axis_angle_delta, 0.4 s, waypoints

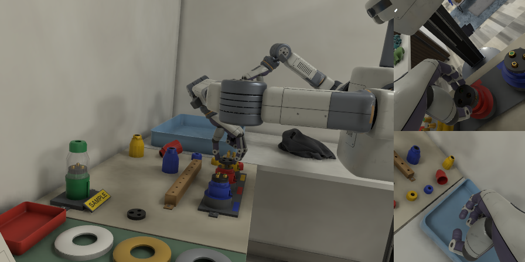R 417 -435 1034, 1 0 -100, 97 26 1, 10, tips 17 29 106, 18 65 108, 7 44 74, -10 40 66, -21 40 59. L 448 -27 885, -1 -1 -100, 100 -10 -1, 38, tips 15 -18 124, 24 -71 125, 6 -71 125, -10 -43 56, -22 -42 51. Camera 374 938 1171, 17 -96 -21, -98 -20 9

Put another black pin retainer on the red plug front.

right position: 0.0 0.0 0.0; thumb: 0.0 0.0 0.0; index: 0.0 0.0 0.0; middle: 0.0 0.0 -0.1; ring: 0.0 0.0 0.0; little: -0.1 0.0 0.0
left position: 0.0 0.0 -0.4; gripper: 2.3; thumb: 0.2 -2.2 -0.4; index: -0.1 1.2 -0.3; middle: -0.1 1.1 -0.4; ring: 0.0 0.0 0.0; little: 0.0 0.0 0.0
